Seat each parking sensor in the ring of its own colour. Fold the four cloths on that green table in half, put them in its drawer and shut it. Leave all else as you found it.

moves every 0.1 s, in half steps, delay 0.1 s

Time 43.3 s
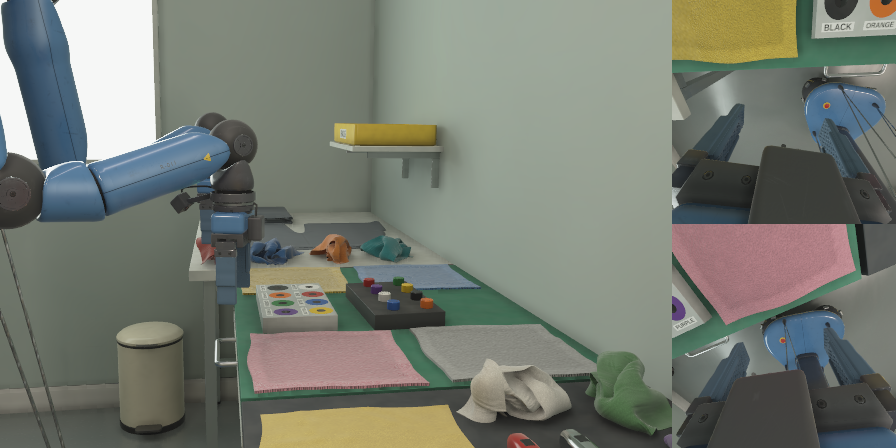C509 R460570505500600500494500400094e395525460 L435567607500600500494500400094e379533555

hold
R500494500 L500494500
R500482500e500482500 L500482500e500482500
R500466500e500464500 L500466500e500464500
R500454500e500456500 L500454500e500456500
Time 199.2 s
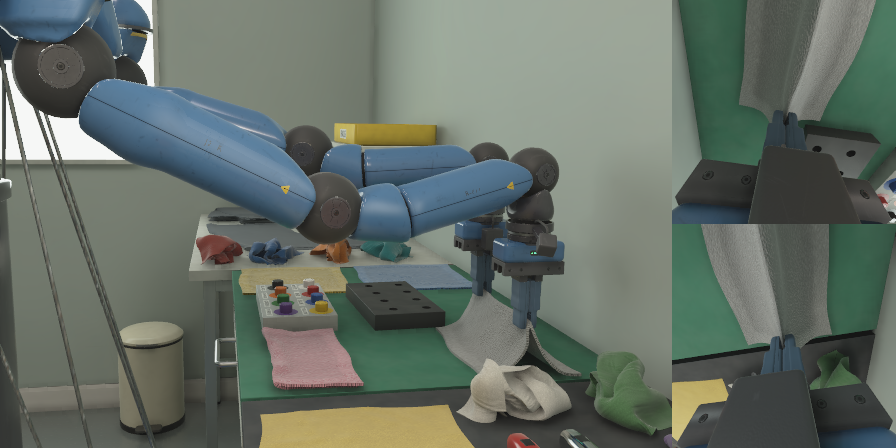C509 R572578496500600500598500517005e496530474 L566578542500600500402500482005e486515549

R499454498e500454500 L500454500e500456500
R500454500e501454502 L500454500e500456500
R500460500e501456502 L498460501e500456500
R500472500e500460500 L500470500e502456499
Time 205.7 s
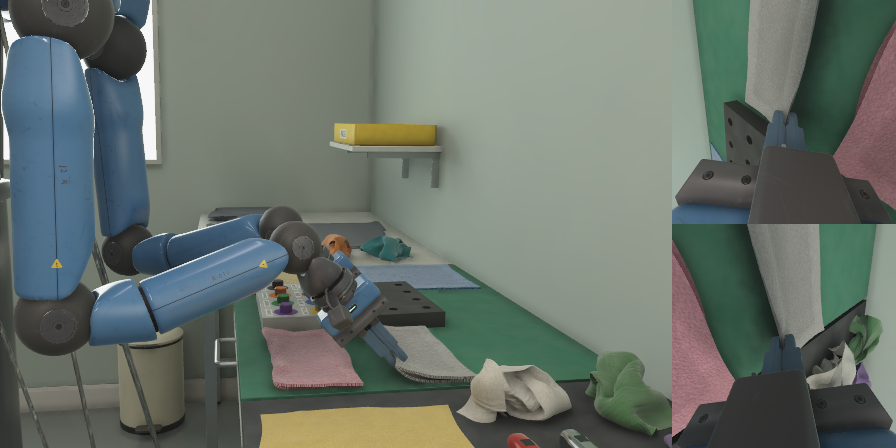C509 R523590487566574511573433513005e413562448 L515591533567574512428568487005e403562556

R492504499
hold
hold
hold
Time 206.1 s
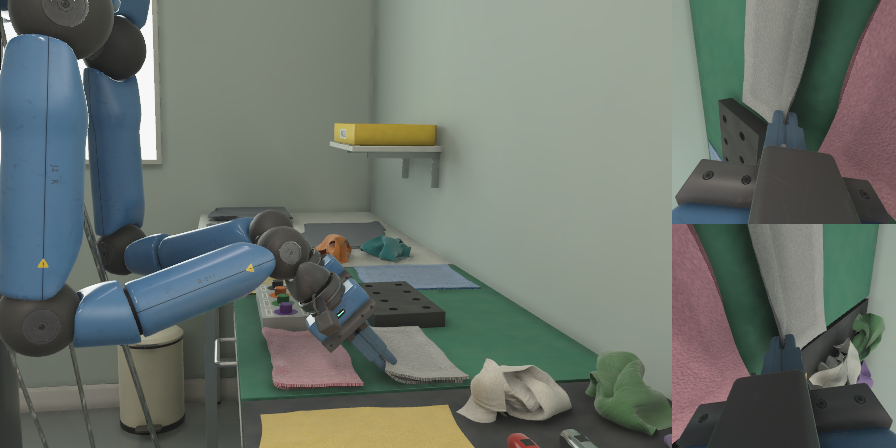C509 R520592487567574512572432513005e410562446 L512592532567574512428568487005e401562556

R499498498502500499515 L498498501500500497515
hold
R500500500500500500500 L500500500500500500500
L500500500
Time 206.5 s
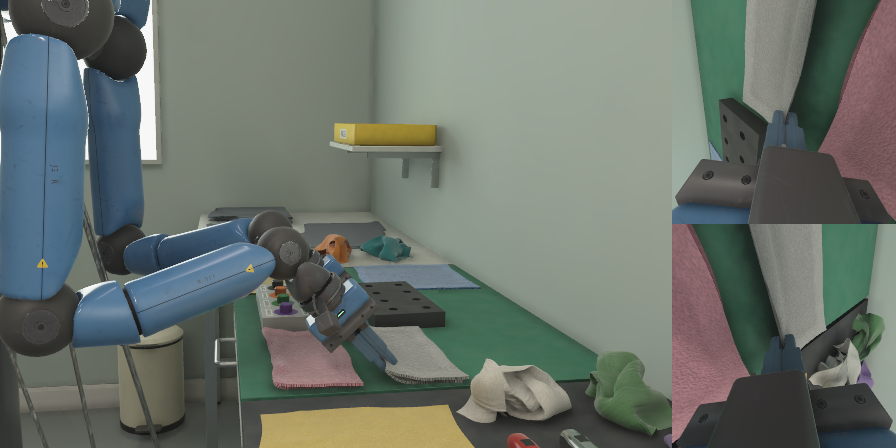C509 R520591487567573512572432513005e410562446 L512592533567573512428568487005e400562557

hold
hold
hold
hold
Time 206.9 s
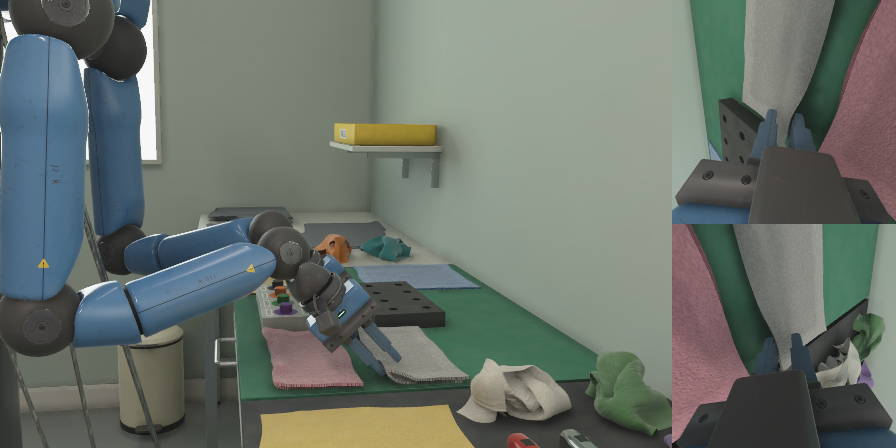C509 R520592487567574512572432513020e410562446 L512592533567573512428568487020e401562557

hold
R497496500500500503500 L497496500500500503500
R490490497499500506500 L490490497499500506500
R486488498499500508500 L488488497499500508500
R486488498497500510500 L486488498499502508500
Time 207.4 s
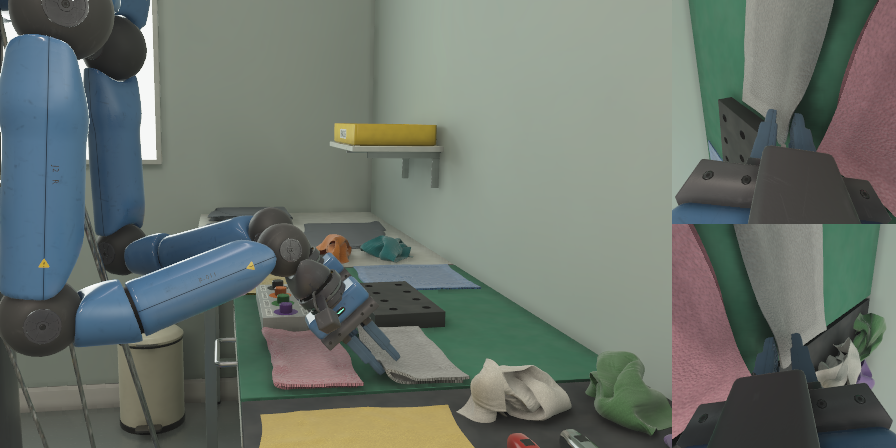C509 R520590486565575512574434513020e410562446 L511591532566575512427567487020e401562556

R486486498499500508500 L486486498499500508500
R486486498499500508505 L486488498497500510505
R492480499498500514500 L492480499498500514500
R500470500496500521510 L500468500497500520510
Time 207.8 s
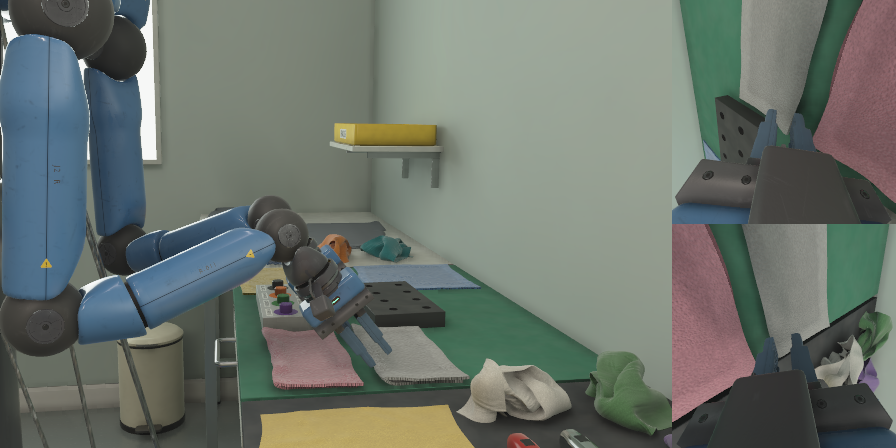C509 R516588486560579511578439514020e411562447 L508588532560579511422561486020e402562556

R506464501495500524500 L504462499495500524500
R506460501496500525505 L506462501496500525505
R517458502497500522500 L517458502497500522500
R535456506496500518505 L535456506496500518505
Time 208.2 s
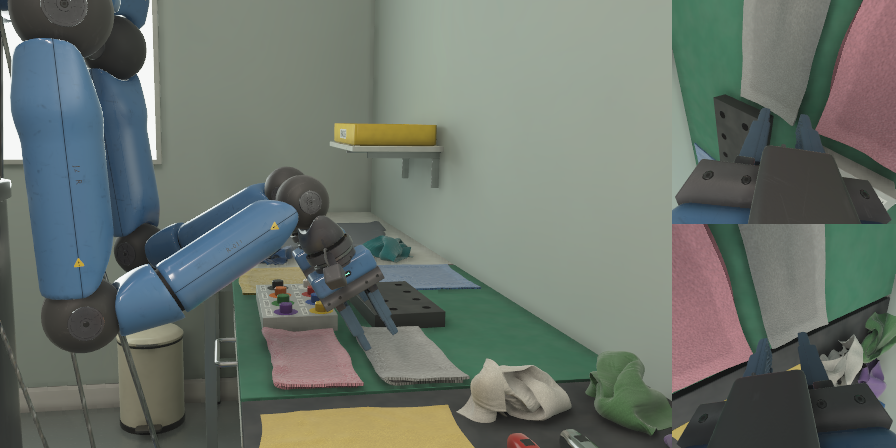C509 R517580486546588508587453515035e423562452 L508581532547588508413548485035e412561552

R547454510496500515500 L547454510496500515500
R552454509498500514500 L550454510498500514500
R539466506498500511500 L538466507500500510500
L517484502
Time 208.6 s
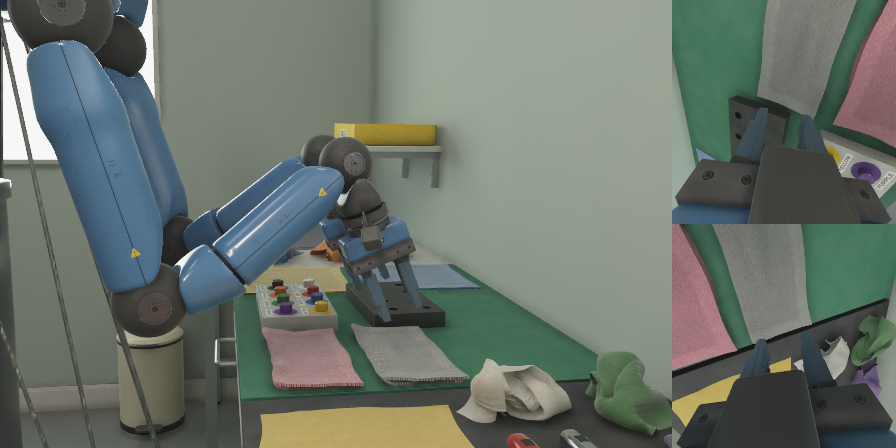C509 R526570488535593506592464517040e442559460 L517571534536593506408536484040e430557548

R500496500
hold
hold
hold
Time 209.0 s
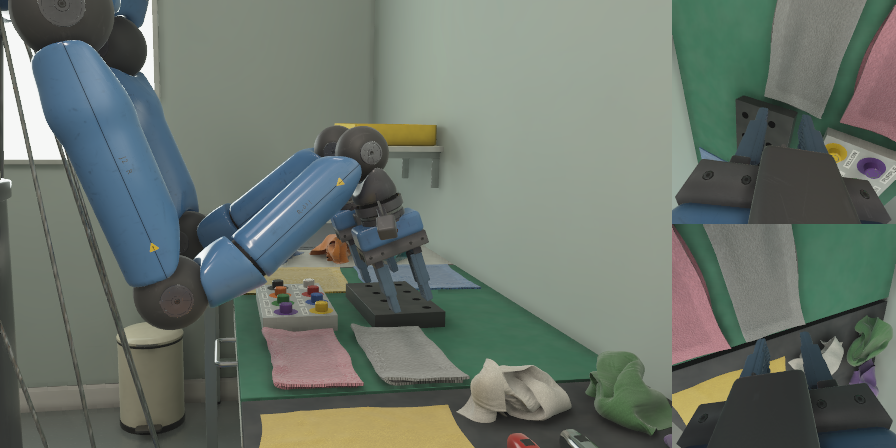C509 R528568488533594506593466517040e446558461 L520569534534594506407534484040e434555548

hold
R501502502 L502502499
hold
L500500500
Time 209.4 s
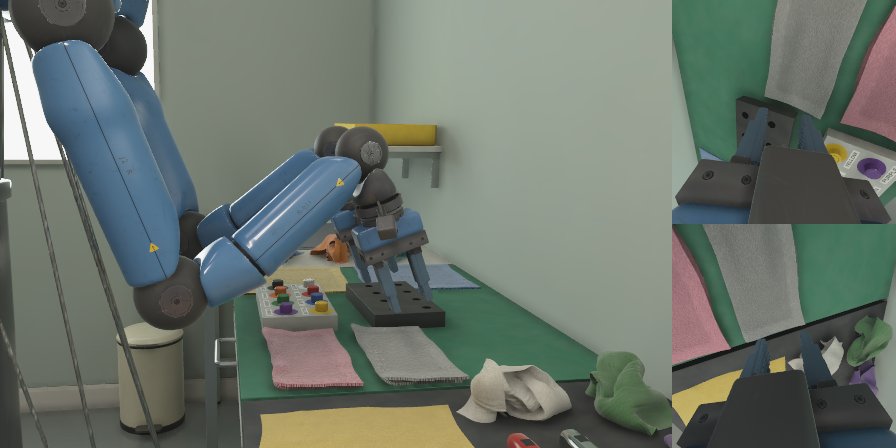C509 R528569488533594506593466517040e446558461 L520569534534594506407534484040e434555548

hold
hold
hold
B500505501
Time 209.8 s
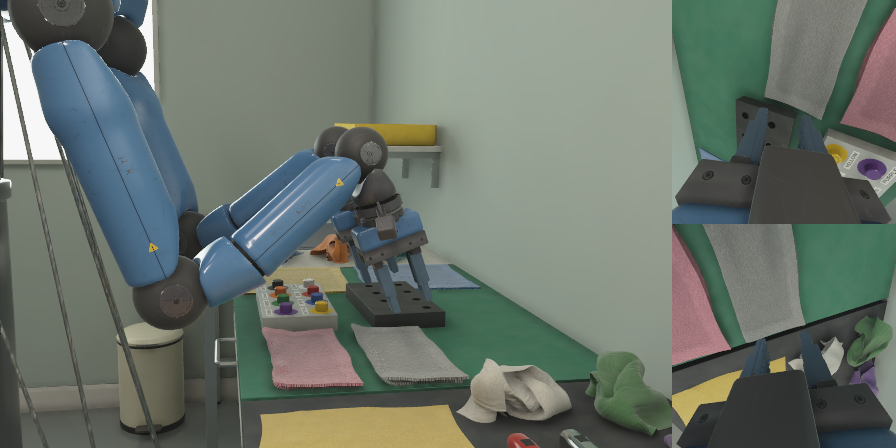C509 R528569488533594506593466517040e446558461 L520569534534594506408535484040e434555548

B500514502
B501524503
B502533504
B502541505
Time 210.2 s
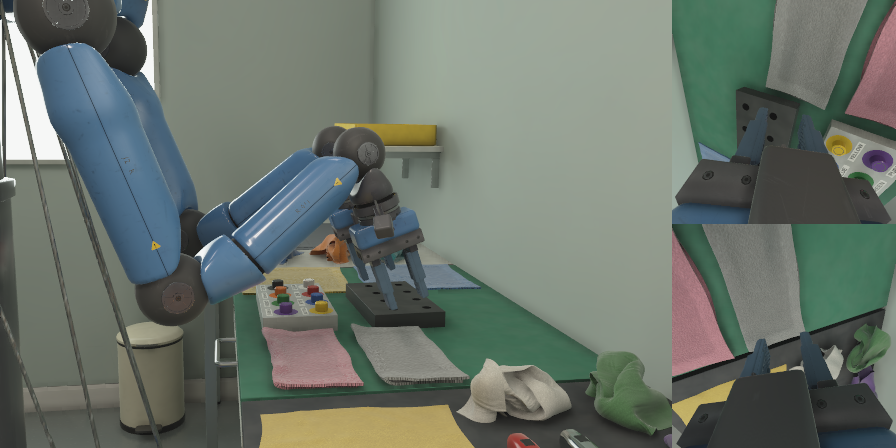C509 R527569496533594507593466517040e446558467 L519569541534594507408535483040e433555553

B502547506
B502553507
B503558507
B503561508
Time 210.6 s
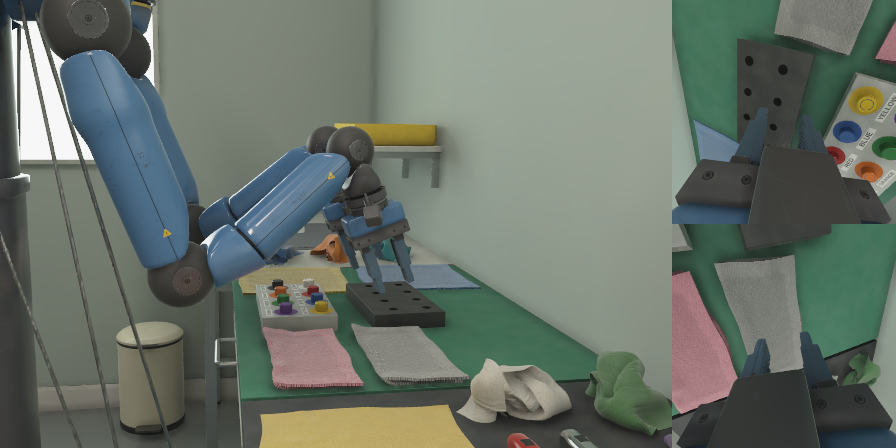C509 R524569520533594507592466519040e443558488 L515569566534594507408534482040e429555574

B503563508
B503565508
R500500500 B503565508
B502562508
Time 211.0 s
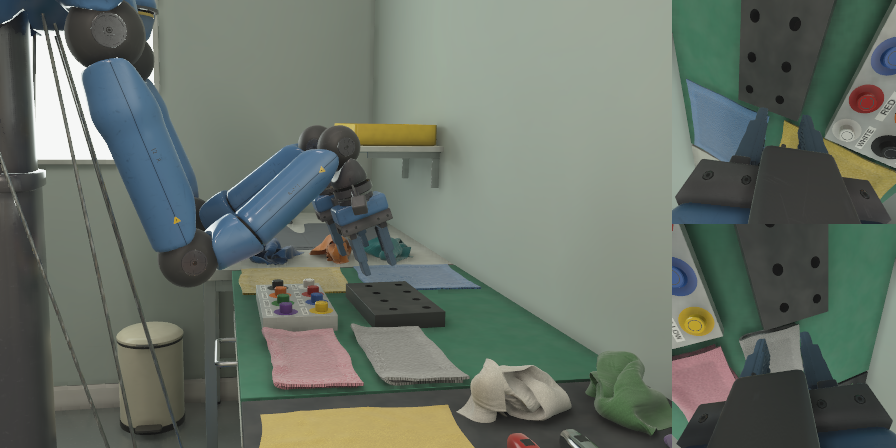C509 R520569552533594508592466521040e440558517 L509569597534594508408534479040e424555603

B502558508
B502554507
B502548506
B502541505
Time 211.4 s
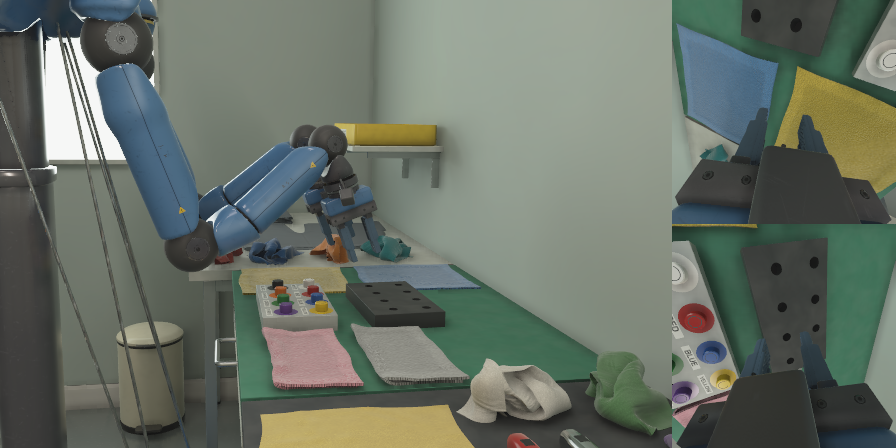C509 R515569580533594508591466523040e436558544 L503569625533594508409535477040e417555629

B502534505
B501526503
B501516502
hold
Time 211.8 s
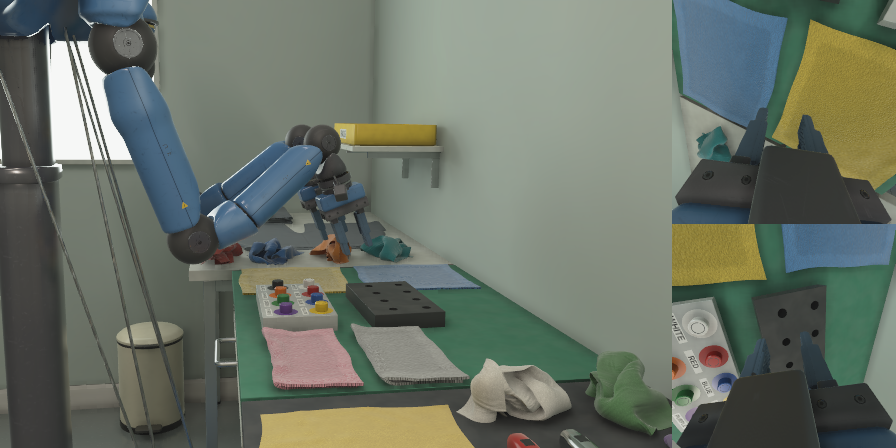C509 R512569595533594508591466525040e433558560 L500569640533594509409534476040e413555645

hold
hold
hold
hold
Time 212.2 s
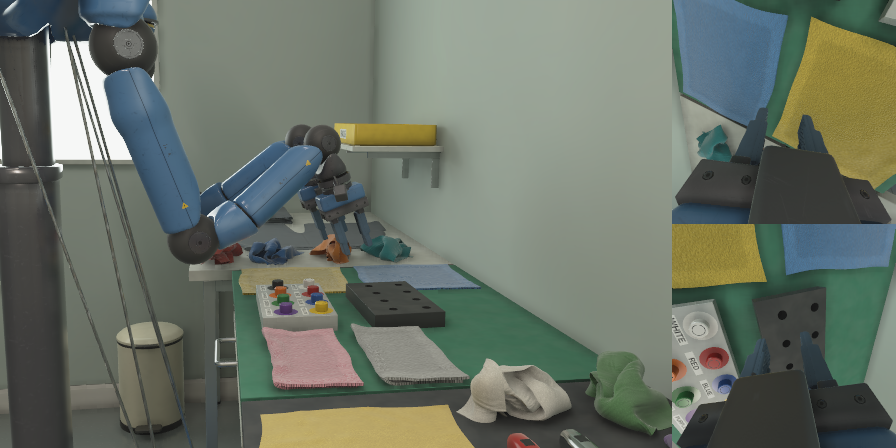C509 R512569595533594509591466524040e433558561 L500569640533594509409534476040e413555647

hold
R471506522498502501500 L474506522498502501500
R443512540500504503500 L450512540498504504500
R430514547500506503500 L439514545499504506500
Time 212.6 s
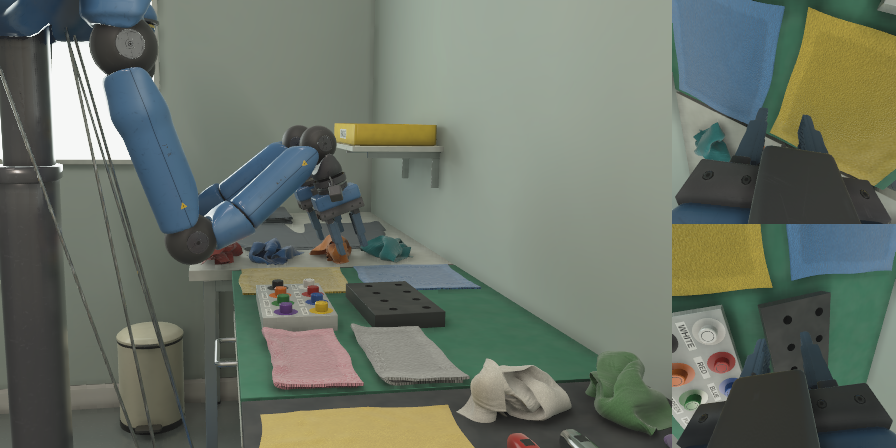C509 R508570598532594508591467524040e431558562 L496570643532594508409533477040e411556648

R429514548499506506500 L439514548499506506500
R431516549499506506500 L439516548
R434516549499504506500 L441516549498504504500
R433514547501504504500 L443516547499506506500
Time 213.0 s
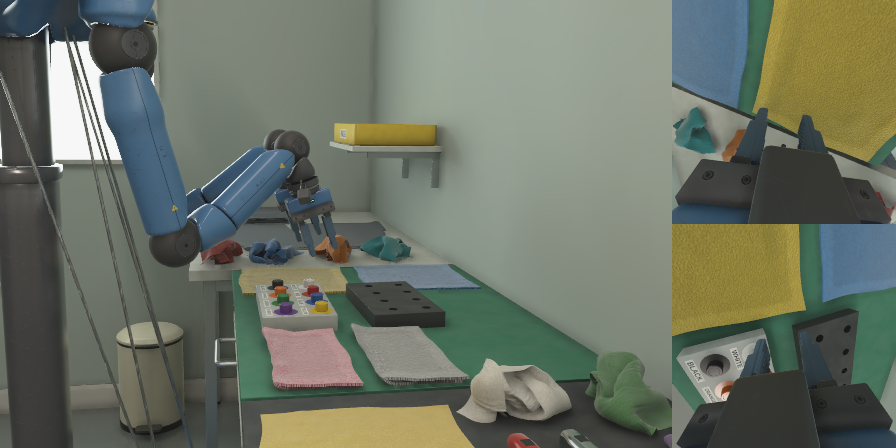C509 R492573609529595506593470520040e424560562 L483573654530595506407530480040e400560652

R436514545500504503500 L447514542499504506500
R460510527500504503500 L465508526500502503500
hold
R500500500
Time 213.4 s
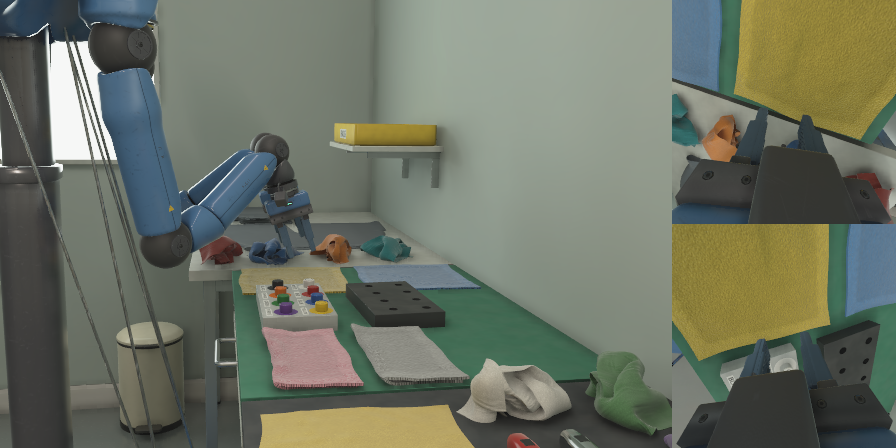C509 R482576616528596505594472517040e420560563 L473576661528596504406528482040e390562654

L503500498501500502500
hold
hold
hold
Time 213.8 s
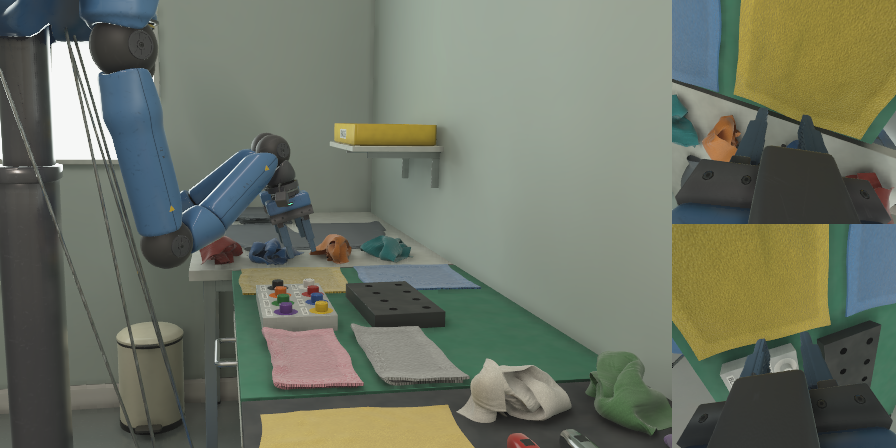C509 R482576616527596505595472517040e420560563 L474576661527596505405527482040e390562653

R500498500 L498498501
R499496498 L497498500
hold
hold
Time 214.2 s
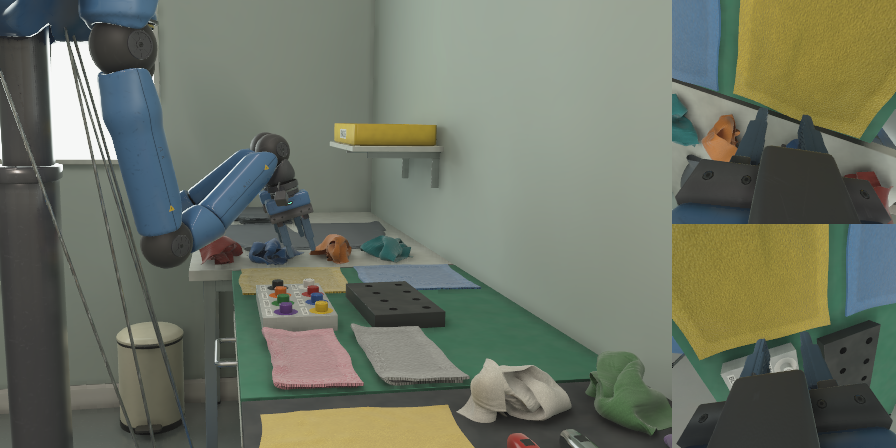C509 R482575616527596505595472517040e420560563 L473576661527596505405527482040e390562654

hold
R496520501498500507500 L498518504499500508500
R491538502496500515500 L496538508496500515500
R490546503496500518500 L497546510498500517500
R490544503499500518500 L499544508498500517500
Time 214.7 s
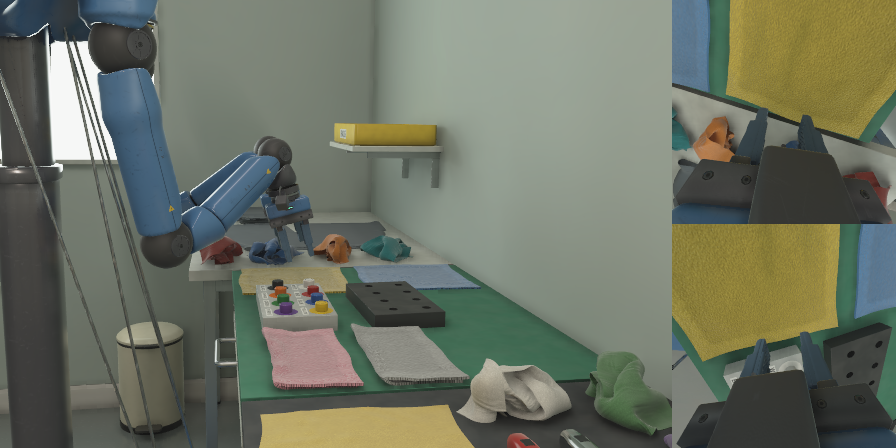C509 R481580616522598503596478517040e420560563 L473580662521598503404522482040e391562654

R493540500498500517500 L498540504498500517500
R496536498496500515500 L496536501496500515500
R499534498498500514500 L497534500498500514500
R500532500498500514500 L500532500498500514500
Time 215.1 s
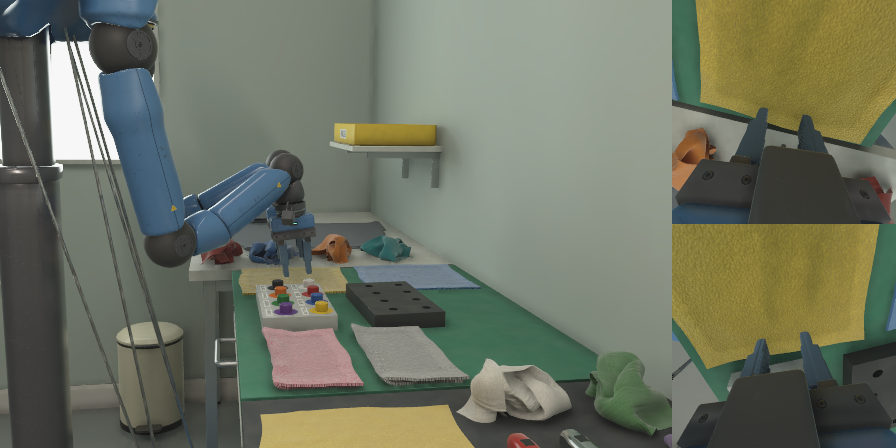C509 R479589617509600501598491518040e422560563 L472589663509600501402509482040e394561654

R500524500499500508500 L500524500497500510500
R500516500499500506500 L500516500499500506500
R499512498 L499512498
R500510500500500503500 L499510498500500503500
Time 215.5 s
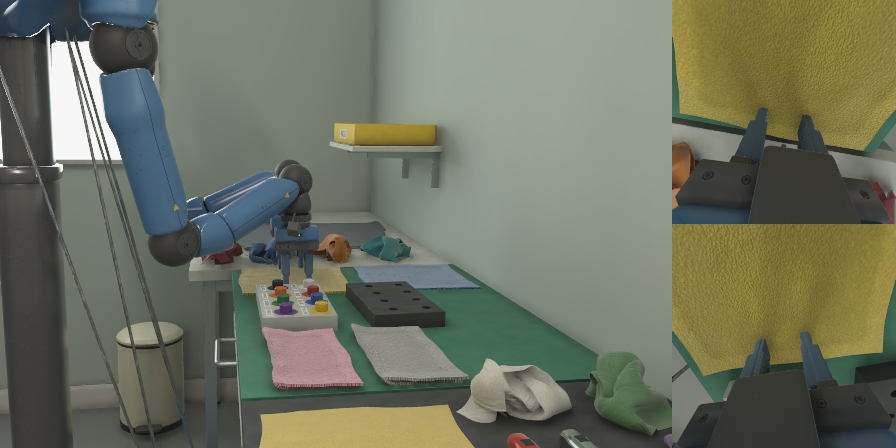C509 R479595616501600500598499518040e423560564 L472595663501600500402501482040e396561655

L498506501
R500502500
L500502500
R500502500500500500495 L500502500500500500495
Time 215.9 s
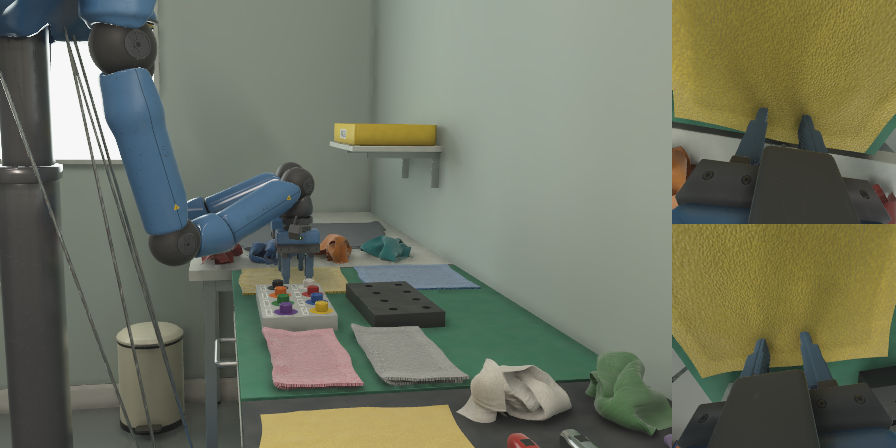C509 R479596616500600500598500518040e423560564 L472596662500600500402500482040e397561655

hold
hold
hold
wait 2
R500500500500500500496 L500502500500500500496
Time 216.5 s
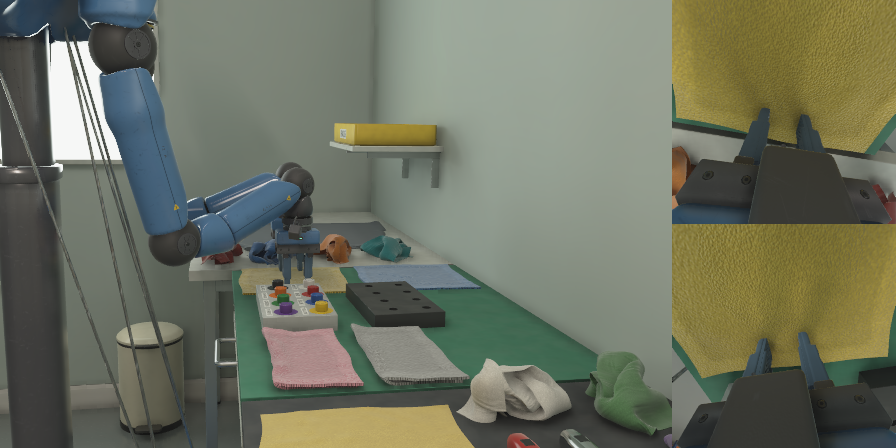C509 R479596616500600500598500518035e423560564 L472596663500600500402500482035e397561655

hold
R500502500500500500495 L498502501500500500495
hold
L500502500
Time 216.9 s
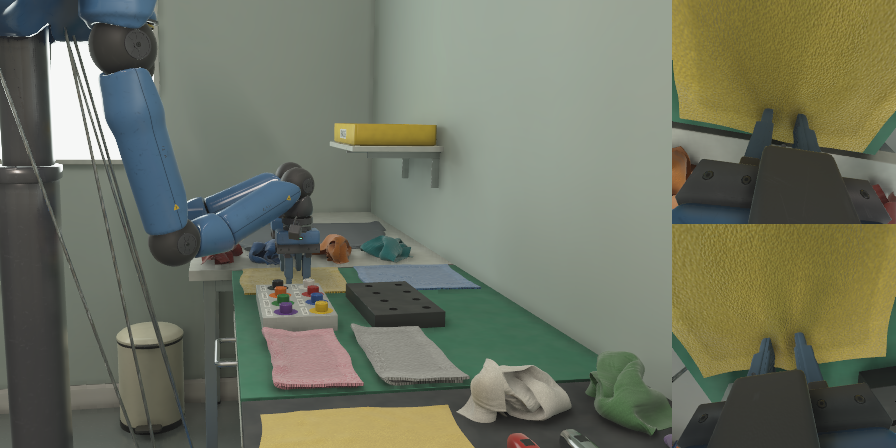C509 R479596616500600500598500518028e423560564 L472596663500600500402500482028e396561655

R500500500500500500495 L500502500500500500495
hold
R500502500500500500496 L500502500500500500495
hold
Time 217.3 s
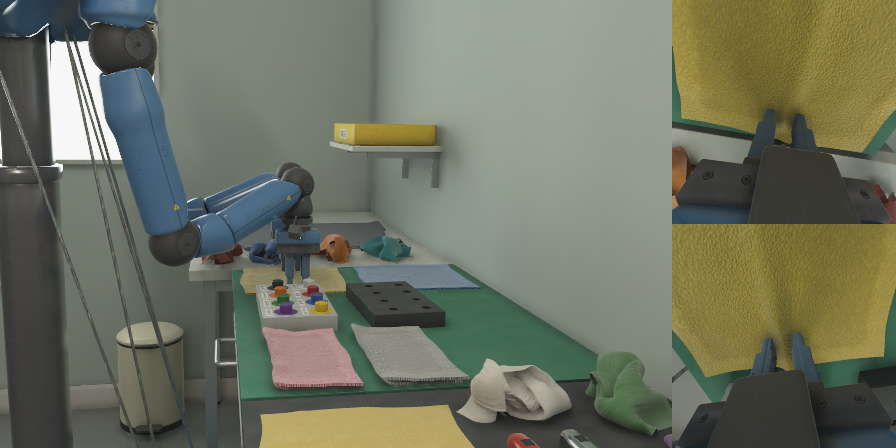C509 R479596616500600500598500518020e423560564 L472596663500600500402500482019e396561655

hold
R500500500500500500495 L500502500500500500496
hold
hold
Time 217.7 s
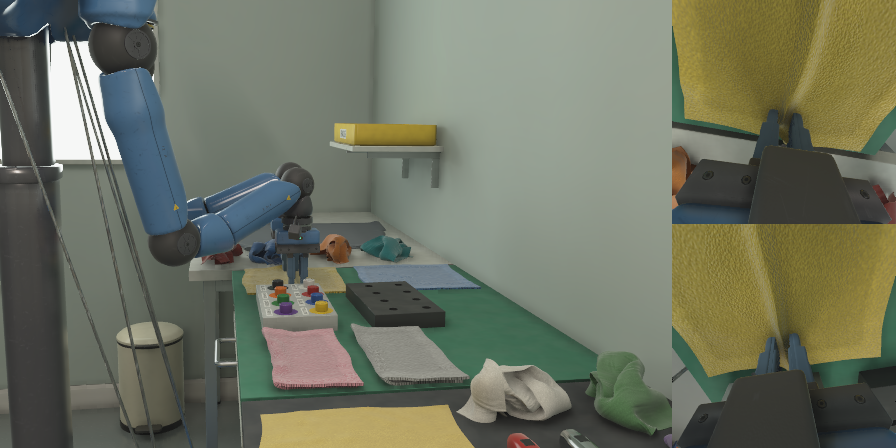C509 R479596616500600500598500518015e423560564 L472596663500600500402500482016e396561655

hold
R500502500500500500496 L500502500500500500494
hold
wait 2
R500500500500500500494 L500502500500500500494
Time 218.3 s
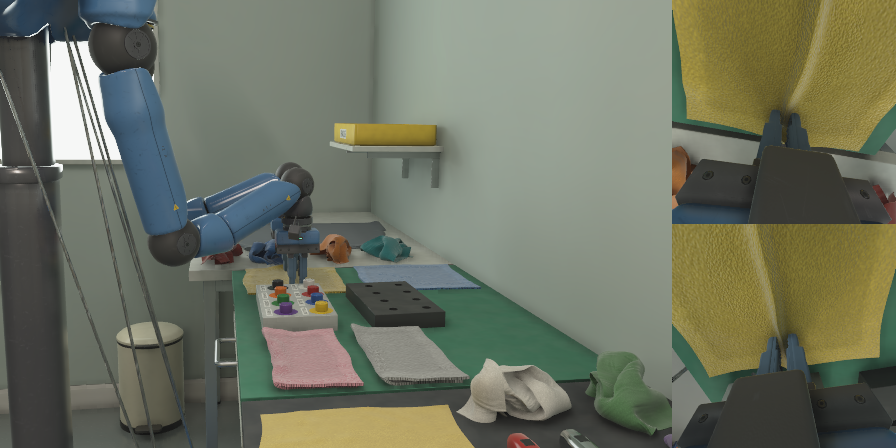C509 R479596616500600500598500518012e423560564 L472596663500600500402500482011e396561655

R500500500500500500494 L500502500500500500494
hold
hold
hold
R500502500500500500490 L500502500500500500490
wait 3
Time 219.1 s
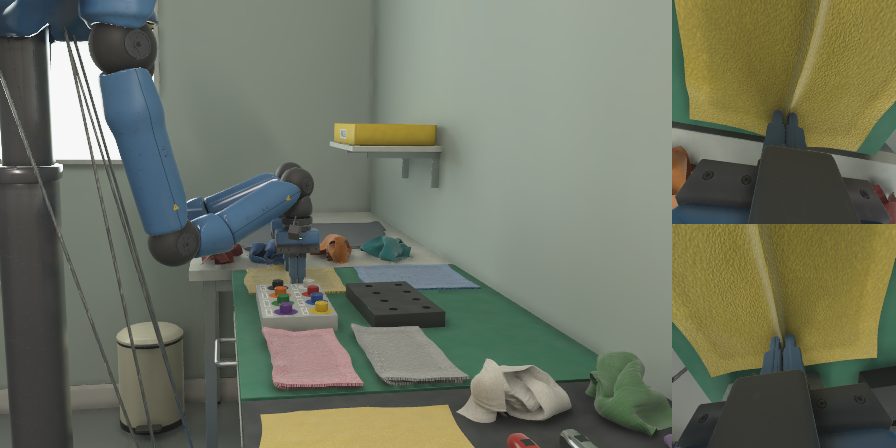C509 R479596616500600500598500518006e423560564 L472596663500600500402500482005e396561655

hold
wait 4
R500498500 L500498500
R500488500e501486502 L500488500e500486500
R500472500e501470502 L500474500e500470500
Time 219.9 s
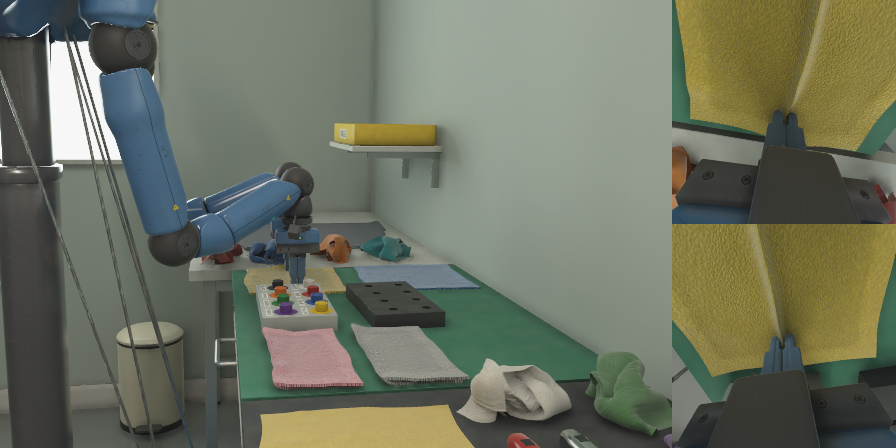C509 R479596616500600500598500518005e423560564 L472596663500600500402500482005e396561655

R500460500e501460502 L500460500e500460500
R500450500e502458503 L498450501e503458500
R500446500e502458503 L498446501e504458499
R500454500e501458502 L500454500e503458500
